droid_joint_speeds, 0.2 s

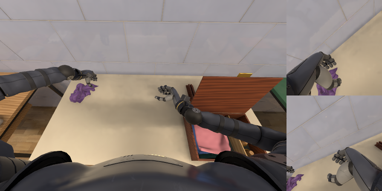R joints 23 58 -66 130 -24 -41 151, 449 -90 221, 35 84 -42, 92 -39 0, 45, tips 15 17 124, 21 77 125, 4 77 125, -13 78 122, -28 79 110. L joints 83 63 -110 93 58 -34 44, 583 352 153, -1 0 -100, -99 11 1, 45, tips 15 -17 124, 21 -77 125, 4 -77 126, -13 -78 121, -28 -80 109. Torso joints 809. Base. Head 0 57. Camera 120 0 707, 54 0 -84, 0 -100 0

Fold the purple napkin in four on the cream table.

[0.00, 0.00, 0.00, 0.01, 0.00, -0.01, 0.00, 0.53, 0.000, 0.000, 0.000, 0.000, 0.000, 0.000, 0.000, 0.000, 0.000, 0.000, 0.000, 0.000, 0.000, 0.000, 0.000, -0.24, -0.27, 0.03, -0.64, 0.09, 0.27, 0.00, 0.52, 0.000, 0.000, 0.000, 0.000, 0.000, 0.000, 0.000, 0.000, 0.000, 0.000, 0.000, 0.000, 0.000, 0.000, 0.000, 0.000, 0.000, 0.000, 0.00, 0.00, 0.00]
